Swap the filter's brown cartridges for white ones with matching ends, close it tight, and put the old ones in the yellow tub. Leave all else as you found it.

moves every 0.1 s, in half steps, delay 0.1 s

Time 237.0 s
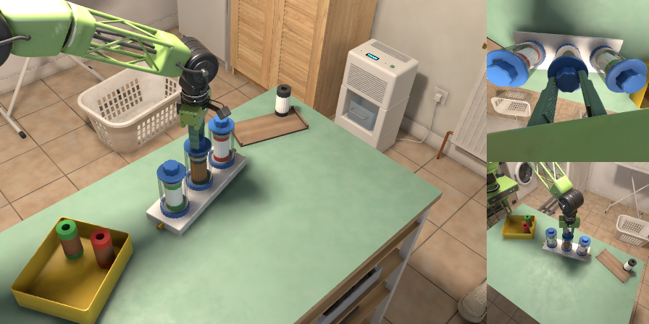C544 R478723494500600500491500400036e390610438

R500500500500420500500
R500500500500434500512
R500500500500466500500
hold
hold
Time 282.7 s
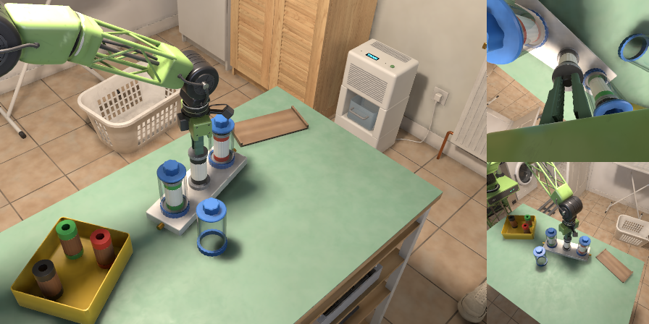C544 R478731494500600500536500407015e393613440

hold
hold
hold
hold
R504464484500504500528
R509432464500508500500
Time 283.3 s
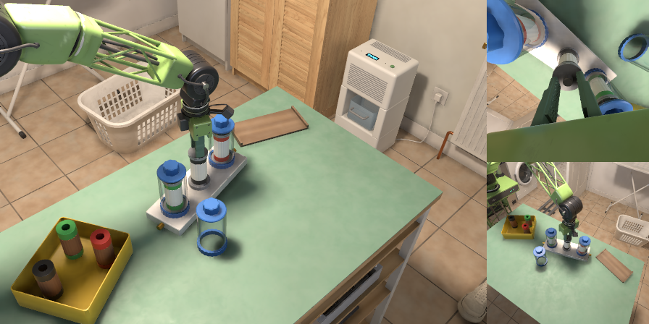C544 R479729493500600500535500406030e392612439

R514440433500510500500
R521474410500512500500
R524490398500512500500
R522488395500512500500
R524492395500512500500
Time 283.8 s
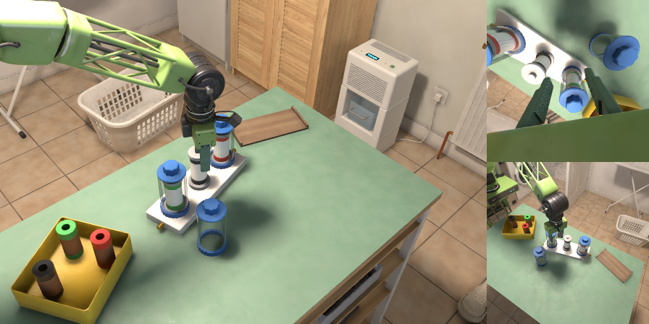C544 R484719469500600500524500403058e392603423

R524496395500510500500
R521506405500510500500
R516520423499508502500
R511518456497504501500
R503506486498502499500
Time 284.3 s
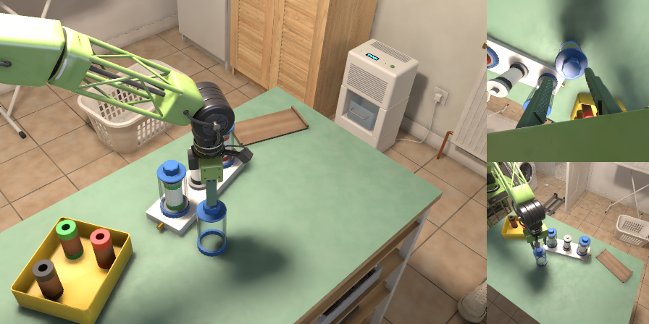C544 R489722447499600500516500401058e395601411

hold
R500500500
hold
hold
R502520501
